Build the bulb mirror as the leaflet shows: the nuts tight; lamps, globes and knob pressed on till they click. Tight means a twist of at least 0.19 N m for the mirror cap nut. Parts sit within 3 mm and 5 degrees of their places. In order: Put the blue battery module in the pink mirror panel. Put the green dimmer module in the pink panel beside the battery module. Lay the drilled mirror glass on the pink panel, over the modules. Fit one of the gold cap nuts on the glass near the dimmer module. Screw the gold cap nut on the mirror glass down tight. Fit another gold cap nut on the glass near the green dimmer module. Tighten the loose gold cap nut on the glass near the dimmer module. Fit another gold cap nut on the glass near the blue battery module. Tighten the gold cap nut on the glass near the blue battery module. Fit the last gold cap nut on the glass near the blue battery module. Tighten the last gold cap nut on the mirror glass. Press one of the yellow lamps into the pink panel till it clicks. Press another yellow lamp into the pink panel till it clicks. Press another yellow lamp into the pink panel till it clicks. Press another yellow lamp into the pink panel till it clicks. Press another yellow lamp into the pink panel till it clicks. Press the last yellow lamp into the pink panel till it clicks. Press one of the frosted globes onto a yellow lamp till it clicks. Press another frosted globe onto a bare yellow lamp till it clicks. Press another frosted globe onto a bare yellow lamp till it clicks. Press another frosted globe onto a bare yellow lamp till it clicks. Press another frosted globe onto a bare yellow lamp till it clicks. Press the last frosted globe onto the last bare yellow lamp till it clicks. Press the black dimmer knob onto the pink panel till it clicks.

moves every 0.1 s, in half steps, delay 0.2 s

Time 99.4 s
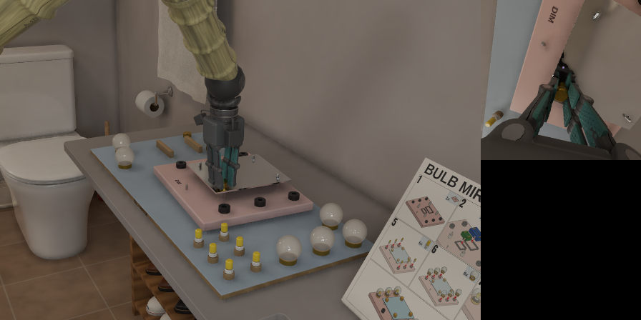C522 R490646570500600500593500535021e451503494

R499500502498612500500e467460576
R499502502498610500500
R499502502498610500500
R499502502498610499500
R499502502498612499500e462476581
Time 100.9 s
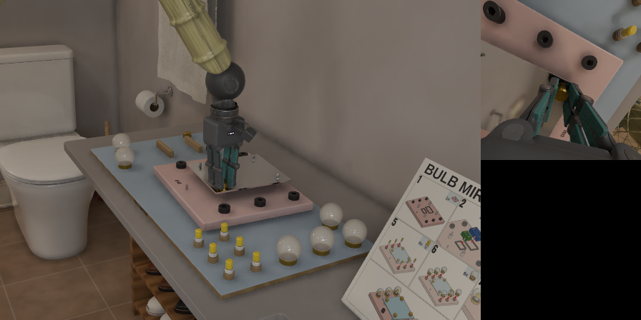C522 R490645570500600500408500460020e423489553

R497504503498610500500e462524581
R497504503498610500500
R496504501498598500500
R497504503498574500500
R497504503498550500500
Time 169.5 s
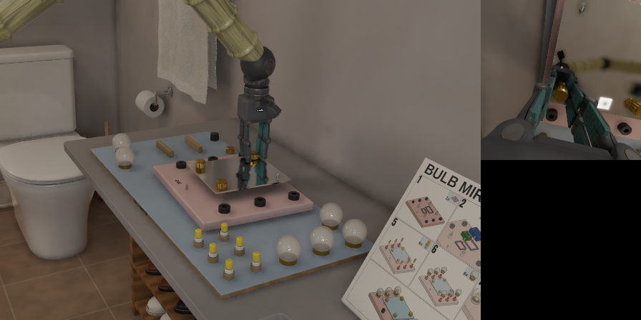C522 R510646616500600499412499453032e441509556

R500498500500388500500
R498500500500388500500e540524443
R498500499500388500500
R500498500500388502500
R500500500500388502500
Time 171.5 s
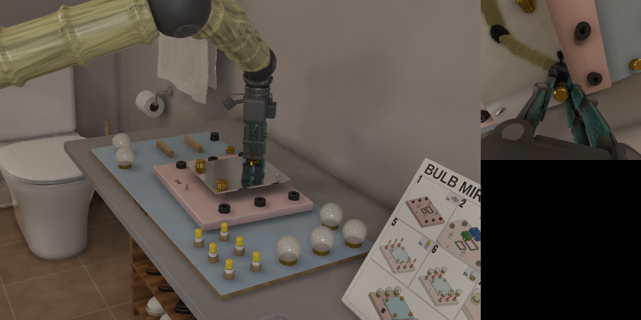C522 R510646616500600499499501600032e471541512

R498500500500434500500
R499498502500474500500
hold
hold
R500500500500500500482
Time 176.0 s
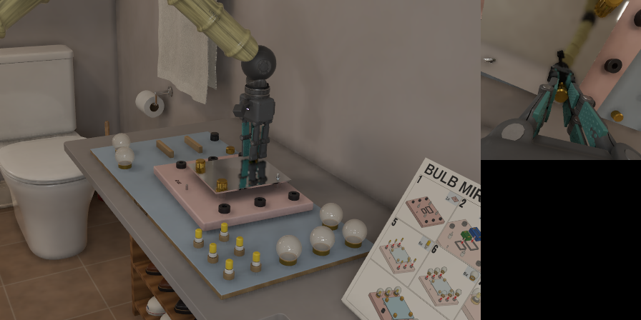C522 R510646616500600500443500582020e420514585

hold
R500502498
R499500496
R500500498500472500500e514492480
R500498500500426500500
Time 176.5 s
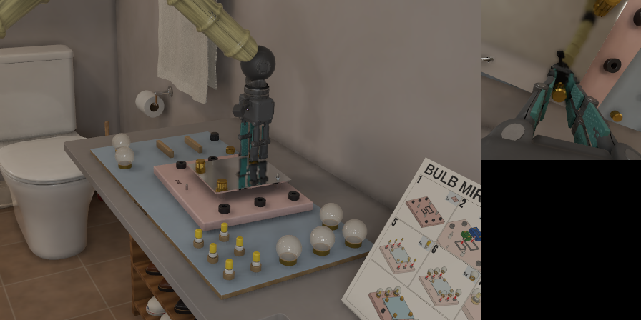C522 R510646616500600500442500582033e420514585

R500498498500396500500
R500498500500388500500
R499498502500388500500e543486438
R499498504500386500500
R500500500500388500500
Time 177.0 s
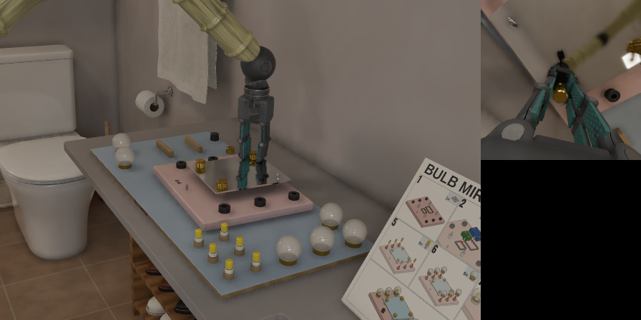C522 R510646616500600499402500519033e429510572

R500500500500388500500
R498498500500388502500e546502434
R500498500500388502500
R502498500500388500500
R500500500500388500500
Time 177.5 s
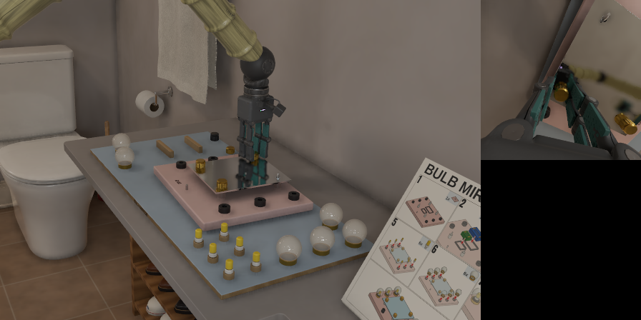C522 R510646616500600499435499424033e441510556

R498498499500390500500e544516436
R500498498500388500500
R500500500500388502500
R499502502500386502500
R500498500500386500500
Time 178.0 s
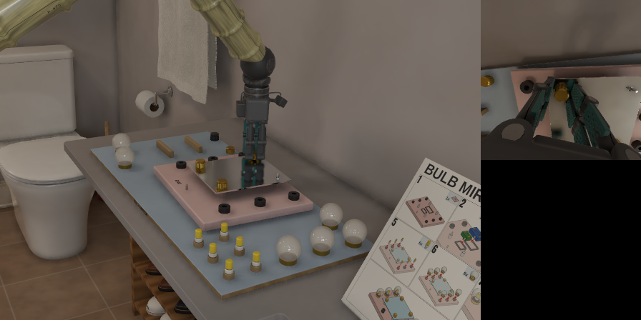C522 R510646616500600499523499403033e449513544

R500498498500388500500e535532447
R498500500500388500500
R500502500500388500500
R500498500500388500500
R498498500500388500500e529538458
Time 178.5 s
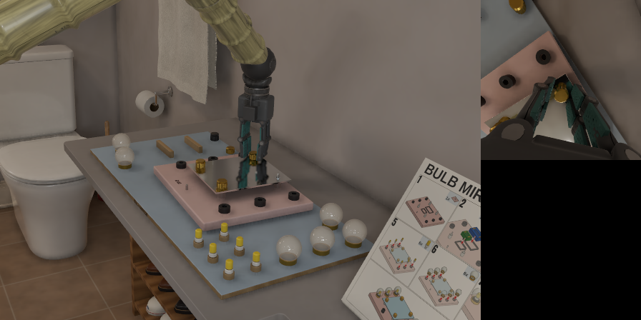C522 R510646616500600499598500482033e460522528

R498498500500388502500
R500500500500386502500
R500500500500390500500
R498500500500390500500e518534471
R498500500500392500500
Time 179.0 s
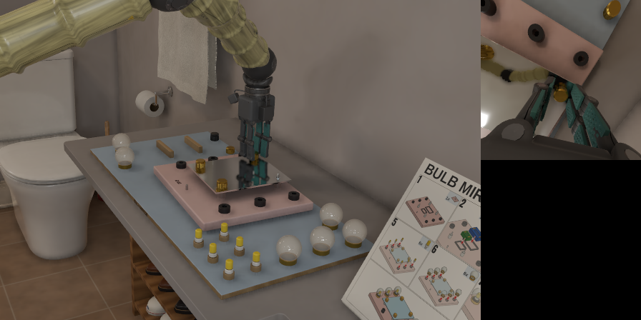C522 R510646616500600499565501576033e466531519

R502500500500392500500
R500500500500392500500e515532476
R498498500500392500500
R498500500500410500500
R499500502500452500500
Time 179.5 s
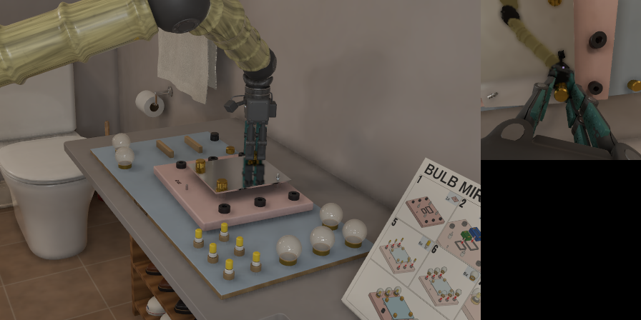C522 R510646616500600499471501596033e470540513

R498500500500484500500
hold
R500498500
R500498500500502500481
hold
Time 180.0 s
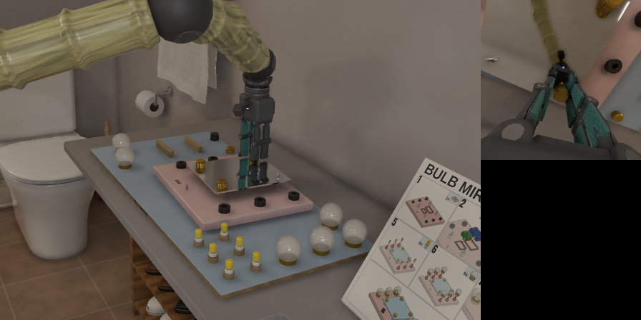C522 R510646616500600499442501581033e471541513

R498500500
R500500500500500500500
R500500500500516500500
R500500498500556500492e497492505
R500500498500590500500
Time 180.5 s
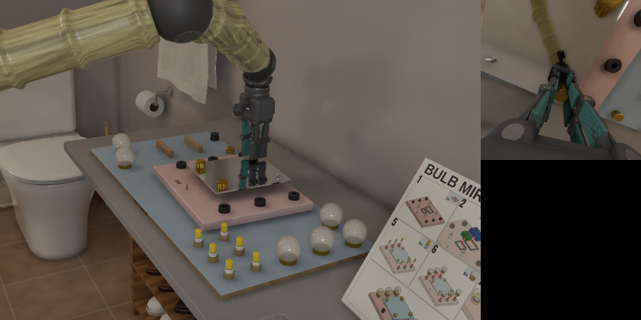C522 R510646616500600499443501582021e471540513

R500500500500604500500
R500500500500608500500e488472517
R500500500500608500500
R500500500500606500500
R498500500500606500500e483470525
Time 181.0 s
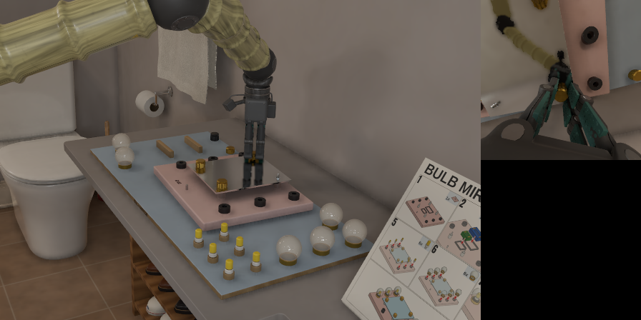C522 R510646616500600499525501597020e468534517

R499500502500606500500
R499500502500604500500
R499500502498604500500e479468534
R499500502498606500500
R499500502500608500500e476470537
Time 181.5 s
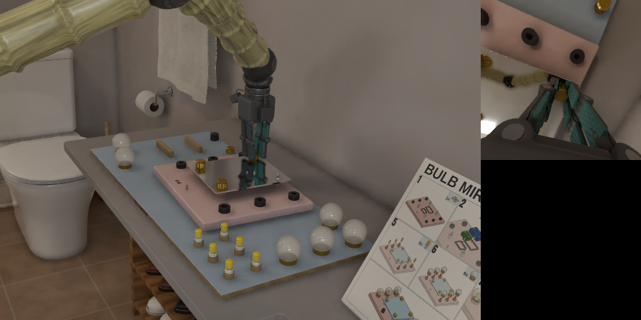C522 R510646616500600500594500533020e463526524

R499500502500608500500
R499500502498606500500
R499500502498606500500e470470546
R499500502500606500500
R499500502500604500500
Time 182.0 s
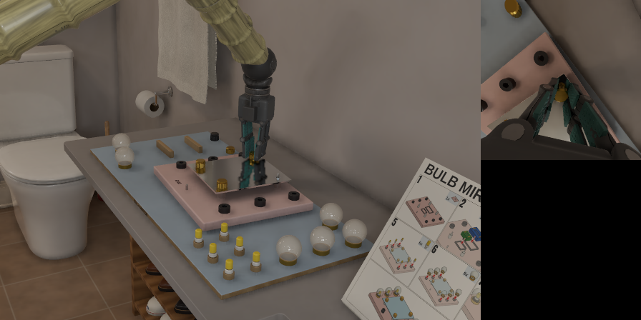C522 R510646616500600499580500439020e456517535

R497500503498606500500e465476552
R497500503498608500500
R497502503498608500500
R497502503498606500500
R497502503498606500500e460488557
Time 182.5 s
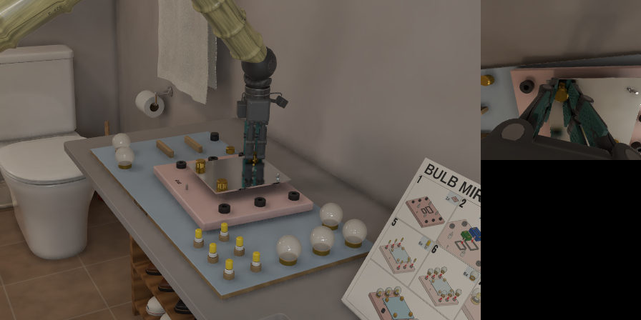C522 R510646616500600500494500400020e446511548

R497502503498606500500
R497502503498606500500
R497502503498606500500e461498559
R497502503498604500500
R497502503498606500500
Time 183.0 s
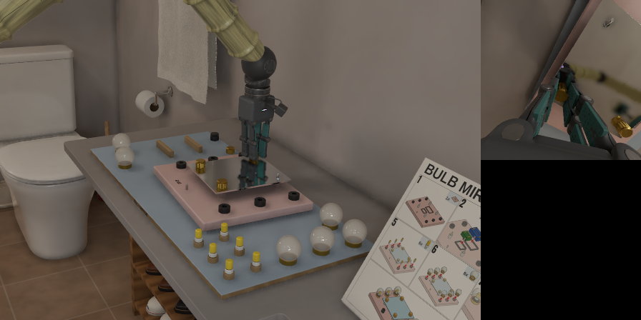C522 R510646616500600500413500450020e436509563

R497502503498596500500
R497502503500574500500
R497502503500552500500
R497502503500536500500
R497502503500524500500
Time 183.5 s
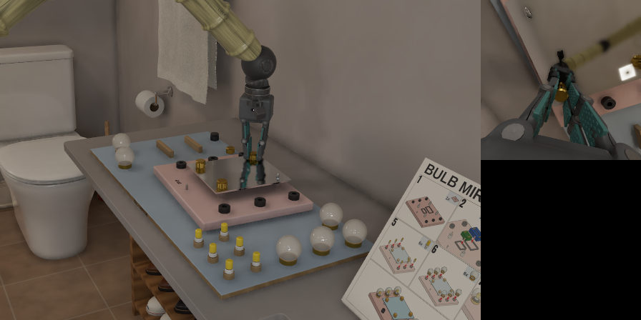C522 R510646616500600500405500530021e427510575

R497502503500514500500
Re501502498
hold
hold
R497502503500516502500
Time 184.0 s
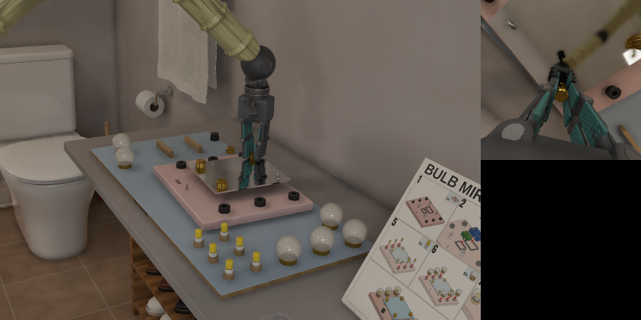C522 R510646616501600499410501543021e426510576

R496502501500530502500
R496502501500532500500
R496502501500528500500
R497502503500518500500
hold
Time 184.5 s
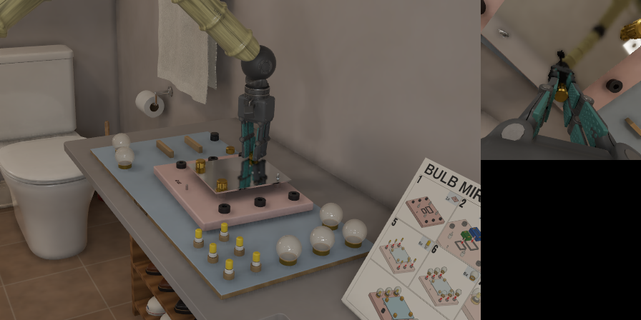C522 R510646616500600500417501556021e424511579

hold
R497502503500516502500
R497502503500530502500
R497502503500532502500
R497502503500528500500
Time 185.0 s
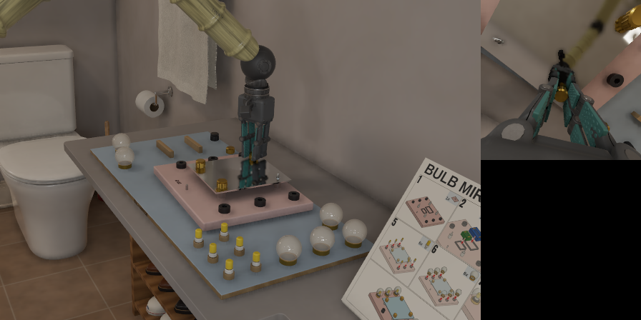C522 R510646616500600499426501568021e422512581

R497502503500520500500
hold
hold
R497502503500504502500
R497502503500512502500
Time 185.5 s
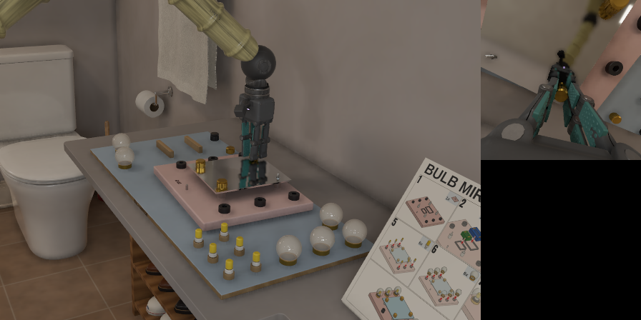C522 R510645616501600499439501580021e421513584

R497502503500518500500
R497502503500520500500
hold
R497502503500504502500
hold
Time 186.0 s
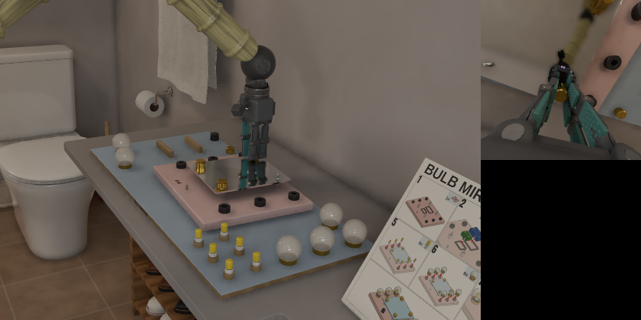C522 R510645616501600499451501587020e419514586

hold
R497502503500500500512
hold
hold
R500502498
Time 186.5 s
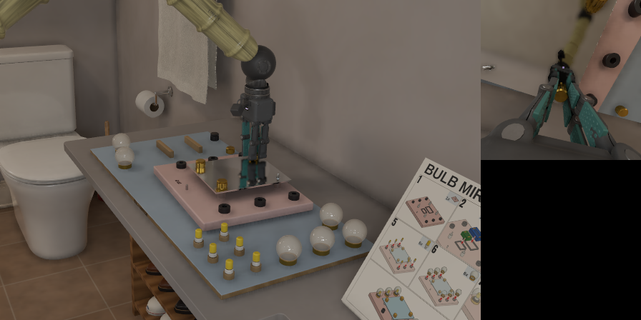C522 R510646616500600499451501587027e419514586

R500500498500476502500
R500500498500434500500e528484462
R500498498500404500500
R500498498500396500500
R500498502500394500500
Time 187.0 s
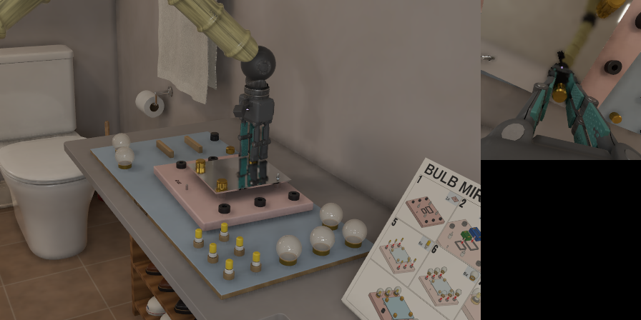C522 R510646616500600499433501575033e422513582

R499498504500394500500e542488443
R499498502500394500500
R500498500500396500500
R500500500500420502500
R500500498500458502500
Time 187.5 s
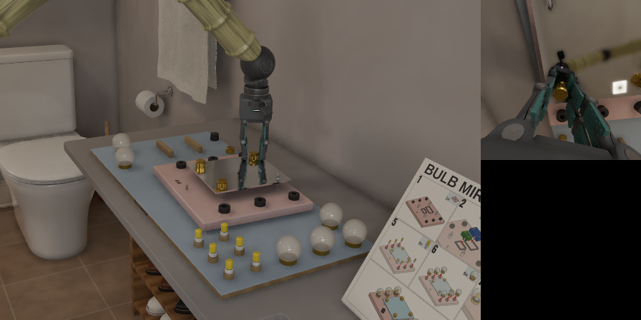C522 R510646616500600499403500477033e434509566

R498500500
hold
R500498500
R501500498500502500481
hold
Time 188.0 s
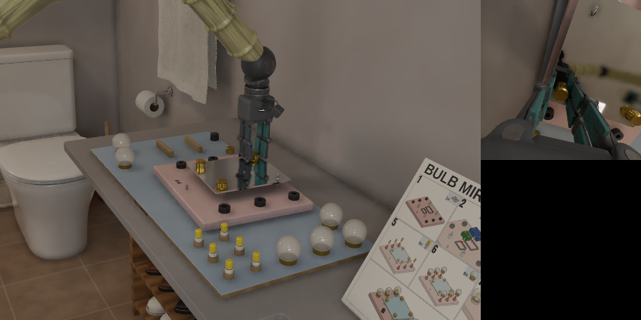C522 R510646616500600499413499451033e436509563

hold
R497498503
R499498502500508500500
R498498500500522500500
R496500501500530500490
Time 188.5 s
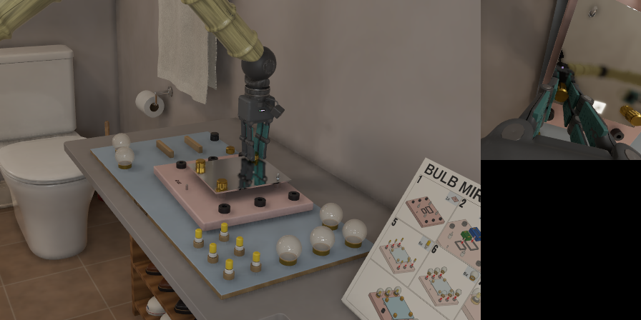C522 R510646616500600499412499452021e436509563

R497500503500530500500
R497500503500522500500
hold
hold
hold
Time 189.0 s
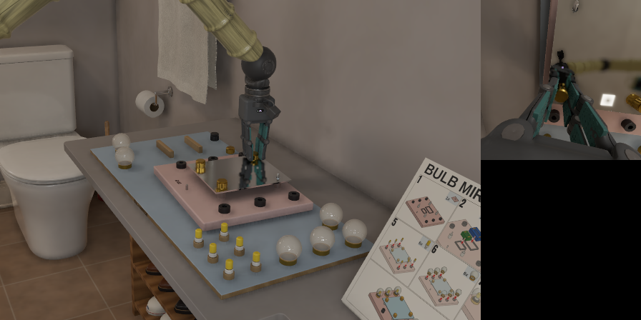C522 R510646616500600499404500471020e434509566

hold
R497498503500516500500e497500503
R497500503500532500500
R497500503500534500500
R497500503500528500500
R497500503500518500500
